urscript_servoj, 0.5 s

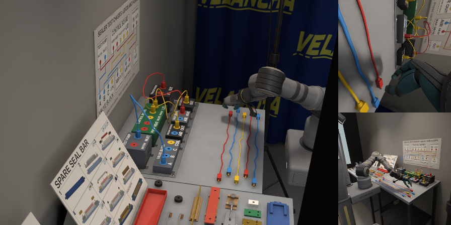R joints -34 63 -71 133 -27 -41 22, 406 -289 48, 0 -71 -71, 100 0 0, 12, tips 13 22 105, 13 57 105, 5 37 62. Torso joints 575. Base. Camera 340 1654 969, 15 -88 -44, -98 -19 3
servoj([-0.5893, 1.1025, -1.2474, 2.3170, -0.4774, -0.7125, 0.3806])
rq_move(217)
set_thumb([0.013, 0.022, 0.105])
set_index([0.013, 0.057, 0.105])
set_middle([0.005, 0.037, 0.062])
set_torso([0.575])
set_base([0.000, 0.000, 0.0000])

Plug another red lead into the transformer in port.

servoj([-0.5026, 1.2191, -1.1668, 2.2606, -0.3886, -0.7776, 0.3668])
rq_move(225)
set_thumb([0.013, 0.025, 0.105])
set_index([0.013, 0.054, 0.105])
set_base([0.000, 0.000, -0.0001])
